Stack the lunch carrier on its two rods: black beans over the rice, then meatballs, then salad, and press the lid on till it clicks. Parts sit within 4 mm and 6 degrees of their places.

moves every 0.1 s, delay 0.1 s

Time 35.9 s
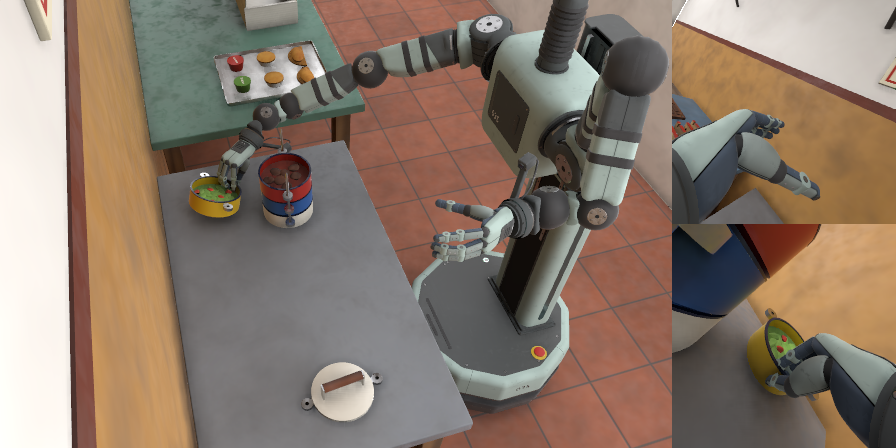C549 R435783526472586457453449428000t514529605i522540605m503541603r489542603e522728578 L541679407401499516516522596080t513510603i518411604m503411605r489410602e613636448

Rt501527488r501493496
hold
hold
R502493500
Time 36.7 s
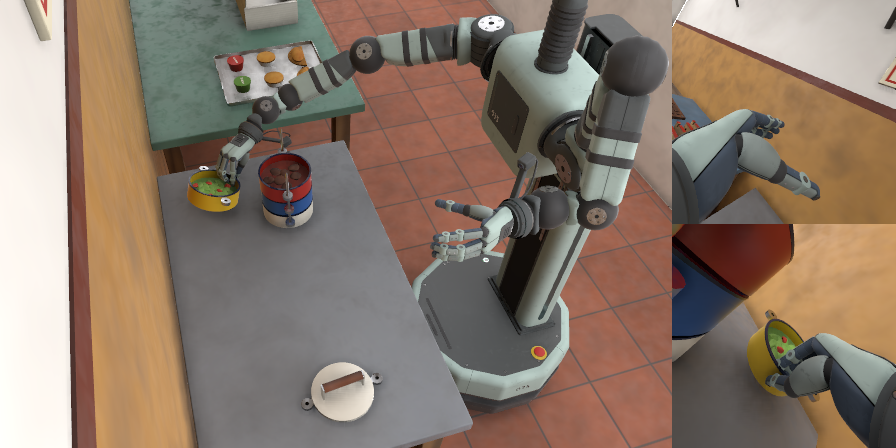C549 R435772526472586458452449429000t514529605i522540605m503540603r489541602e520715585 L541679407401499516516522596080t513510603i518411604m503411605r489410602e613636448

R513448510501503499500t501533483i494486493e505450533
R518448514501503499500t502536480i495484491m501497497r502492496e511453534
R522451519500503498500t502534481m500497498r502493496
R525455524500504498500t502532482
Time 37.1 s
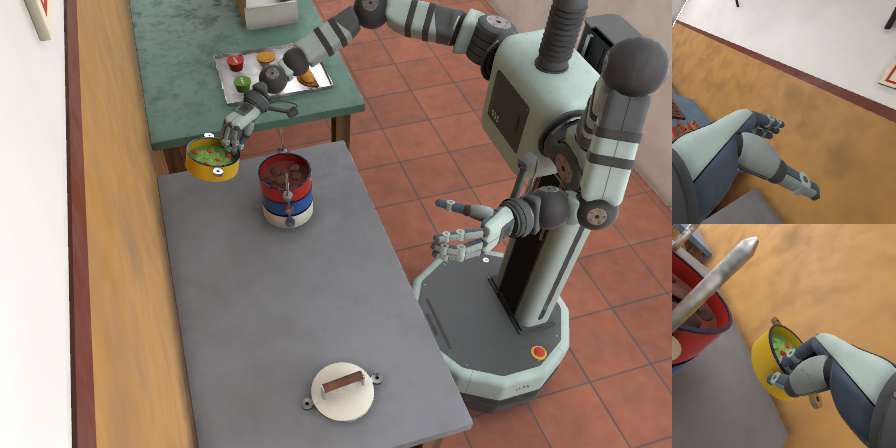C549 R442751533472587461447452431000t514532604i517543606m504541602r490539601e525694601 L541679407401499516516522596080t513510603i518411604m503411605r489410602e613636448

R528458525501504499500r501495497
R531460525501503499500r500498498
R533460523501503498500
R535459517501503498500
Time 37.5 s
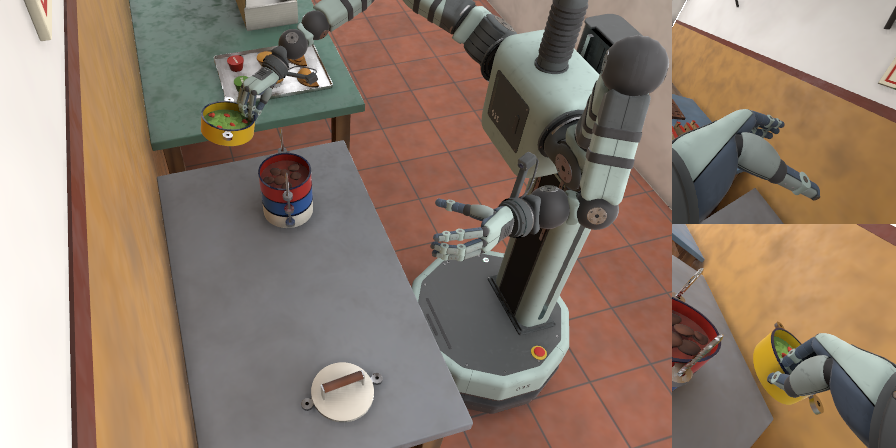C549 R454735544471589464441454433000t514532604i517543606m504541602r490539601e537682616 L541679407401499516516522596080t513510603i518411604m503411605r489410602e613636448

R535457508501504498500
R535457496501504498500e523485515
R533457485501504499500e517483506
R531459476501503499500
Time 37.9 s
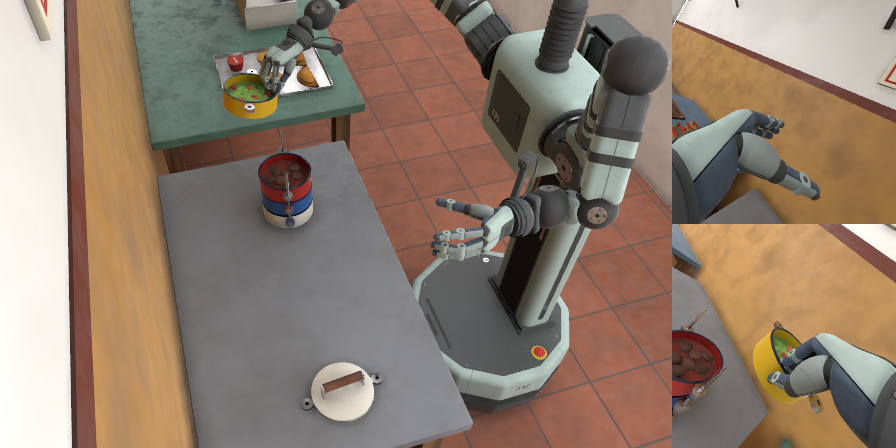C549 R468717543472590467436456436000t514532604i517543606m504541602r490539601e548674624 L541679407401499516516522596080t513510603i518411604m503411605r489410602e613636447

R529462468501503499500t500531483i499481491m500496498
R529473462501504498500
R528486460500504498500
R523511467500504499500
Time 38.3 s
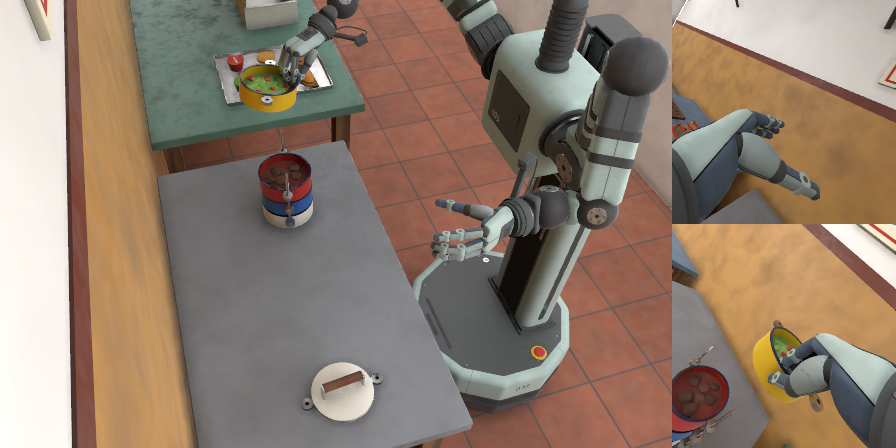C549 R480706528472591470432459439000t513532604i517544606m503541603r490540601e550662616 L541679407401499516516522596080t513510603i518411604m503411605r489410602e613636447

R517534476501503499500
R510544487501503499500
R504540495500503499500
R502527499
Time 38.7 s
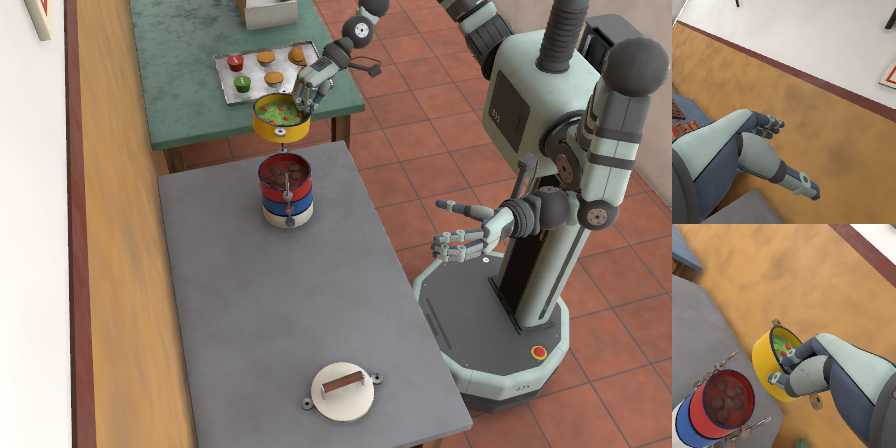C549 R485722521473592472428461442000t513532604i518543606m503541603r490540601e544663610 L541679407401500516516522596080t513510603i518411604m503411605r489410602e613636447

R502515500
R502505501
hold
hold
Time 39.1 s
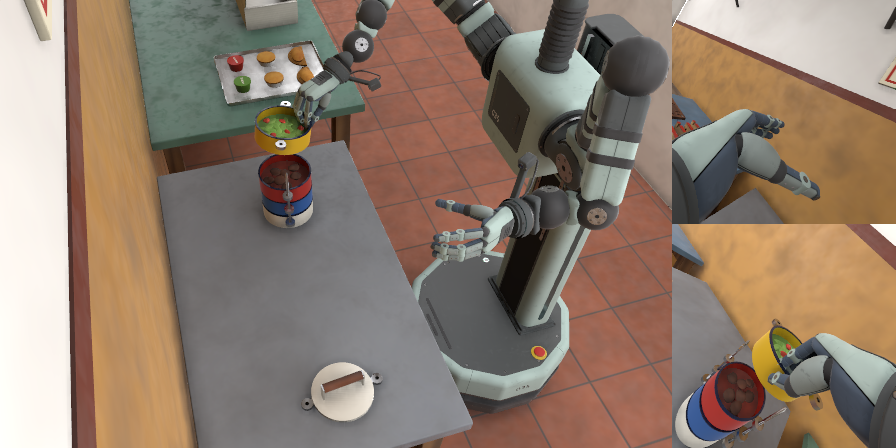C549 R485726521473592472428461443000t513532604i518544606m503541603r490540601e543664610 L541679407401499516516522596080t513510603i518411604m503411605r489410602e613636447

hold
hold
hold
R500499500
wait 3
R499500500501498500500
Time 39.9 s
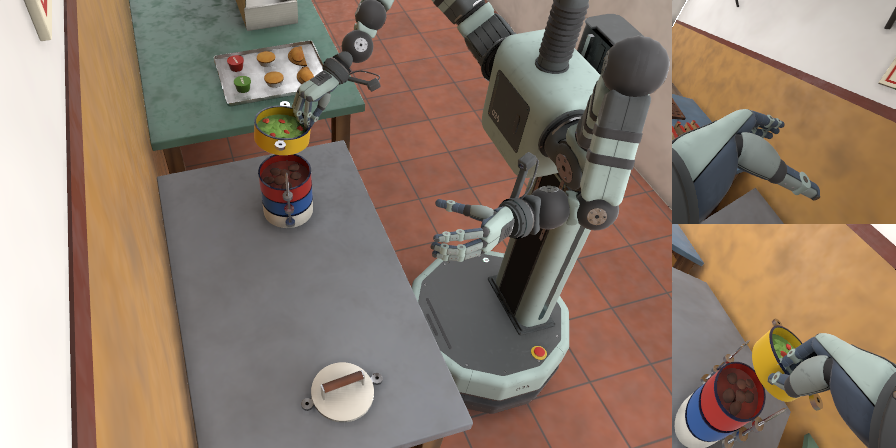C549 R485727521473592472428461443000t513532604i518544606m503541603r490540601e542664609 L541679407401499516516522596080t513510603i518411604m503411605r489410602e613636447

R497501500502497499500
R497505500503495497500
R498509500503493495500
R499512500504492494500
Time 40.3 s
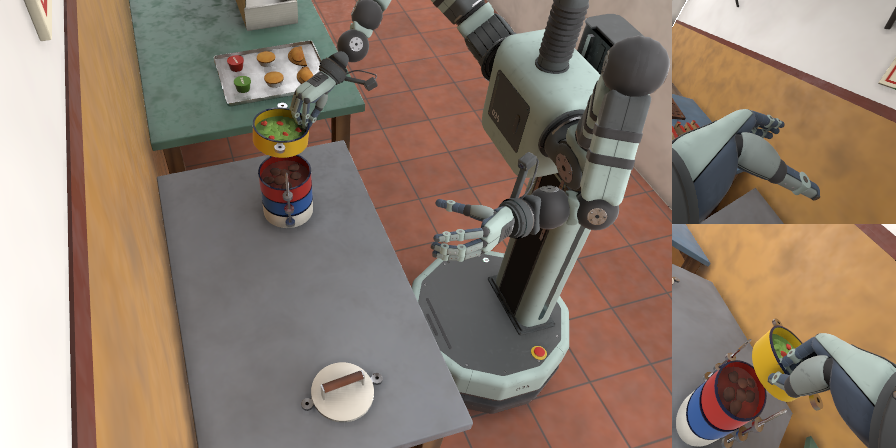C549 R483729521478594474430466437000t513532604i518544606m503541603r490540601e541665608 L541679407401499516516522596080t513510603i518411604m503411605r489410602e613636447

R499512500504492494500
R500514500503495496500t500531483m501495497r500497499
R501515501501498499500e492510499
R501511501
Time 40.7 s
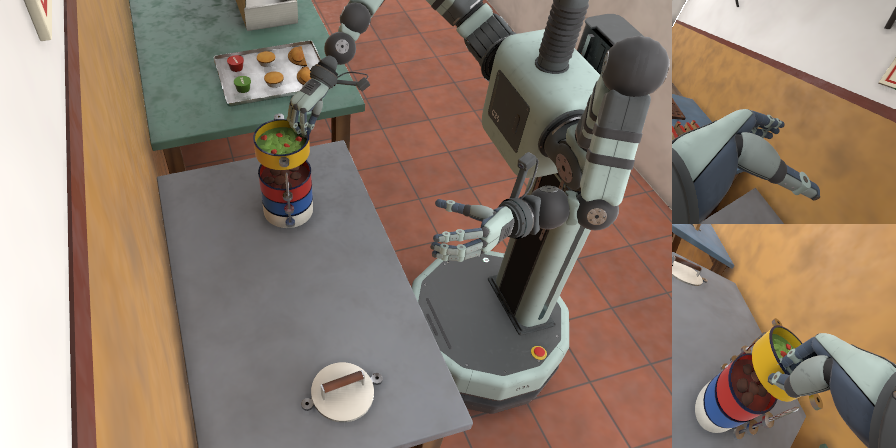C549 R483735521488597477434475429000t513532604i518544606m504541603r490540601e538668607 L541679407401500516516522596080t513510603i518411604m503411605r489410602e613636447

R501506501m500496498r501495498
hold
hold
hold
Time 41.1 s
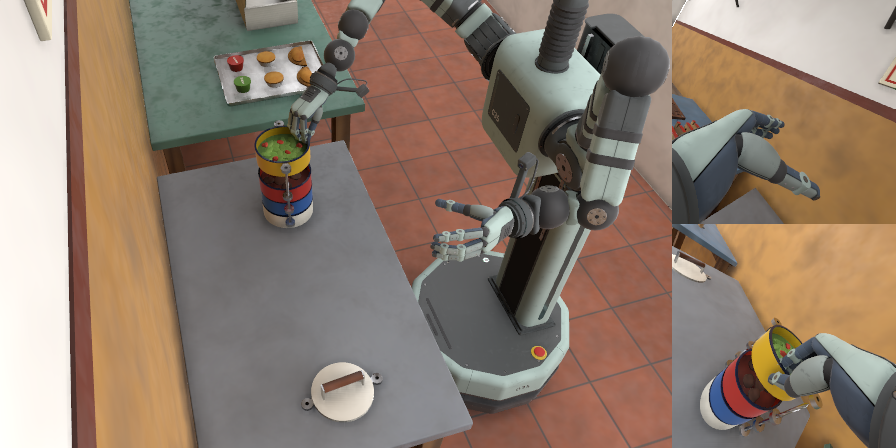C549 R483738521488597477434475429000t513532604i518543606m505541603r489540602e537669607 L541679407401499516516522596080t513510603i518411604m503411605r489410602e613636447

R501500500
R502501500500501500500
R502502500
R502503500499501501500
R501505500
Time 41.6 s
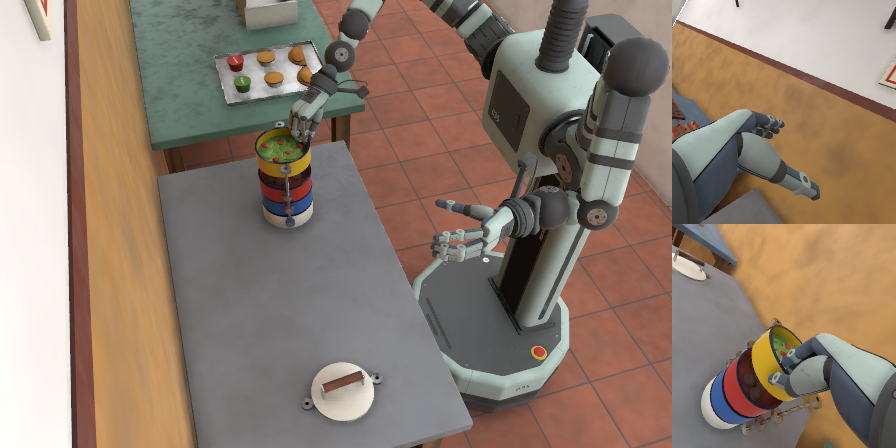C549 R483739521488597477433475430000t513532604i518543606m505541603r489540602e537669607 L541679407401499516516522596080t513510603i518411604m503411605r489410602e613636447

R501505501
R501504501
R501504500r502494497
R501505500
